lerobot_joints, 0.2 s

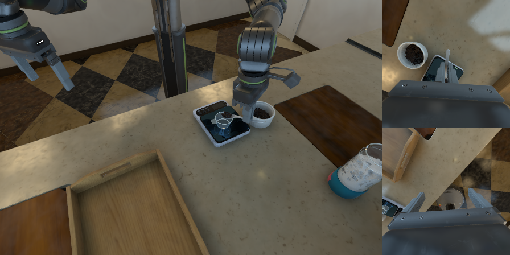R joints 53 -17 63 -6 -114 23, 599 14 232, 0 0 -100, 0 -100 0, 110. L joints 8 45 89 38 -95 74, 446 512 110, 3 11 -99, 95 -30 0, 7. Torso joints 890. Camera 856 505 528, -59 -25 -77, -35 94 -3
{"right_j1.pos": 52.9, "right_j2.pos": -17.5, "right_j3.pos": 63.3, "right_j4.pos": -6.1, "right_j5.pos": -114.0, "right_j6.pos": 22.6, "right_grip.pos": 100, "left_j1.pos": 8.0, "left_j2.pos": 44.6, "left_j3.pos": 89.4, "left_j4.pos": 38.2, "left_j5.pos": -95.2, "left_j6.pos": 73.6, "left_grip.pos": 6, "t1.pos": 890.1}

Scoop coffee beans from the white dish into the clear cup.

{"right_j1.pos": 52.9, "right_j2.pos": -17.5, "right_j3.pos": 63.3, "right_j4.pos": -6.1, "right_j5.pos": -114.0, "right_j6.pos": 22.6, "right_grip.pos": 100, "left_j1.pos": 6.1, "left_j2.pos": 41.0, "left_j3.pos": 96.5, "left_j4.pos": 26.1, "left_j5.pos": -96.9, "left_j6.pos": 76.2, "left_grip.pos": 0, "t1.pos": 890.1}
